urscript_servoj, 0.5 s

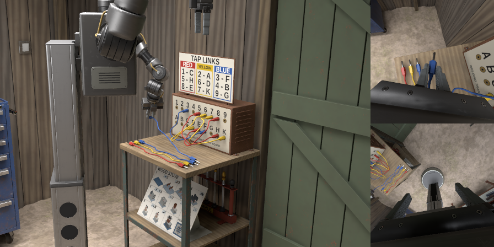R joints 161 9 -124 113 -40 57 -161, 378 -77 1444, 0 0 -100, 0 -100 0, 110. L joints 75 76 -122 105 -66 -41 38, 284 648 954, -5 53 -85, 100 7 -1, 17. Torso joints 930. Base. Camera 1 -1576 1510, 20 94 -26, 98 -21 2
servoj([2.8083, 0.1577, -2.1587, 1.9743, -0.6997, 0.9903, -2.8101]) # right
rq_move(0) # right
servoj([1.3041, 1.3209, -2.1219, 1.8260, -1.1433, -0.7129, 0.6597]) # left
rq_move(215) # left
set_torso([0.930])
set_base([0.000, 0.000, 0.0000])

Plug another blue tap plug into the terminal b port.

servoj([2.8090, 0.1574, -2.1578, 1.9746, -0.6998, 0.9900, -2.8091]) # right
servoj([1.2579, 1.5513, -2.1439, 2.0054, -0.5038, -0.9377, -0.2758]) # left
rq_move(255) # left
set_base([0.000, 0.000, -0.0006])
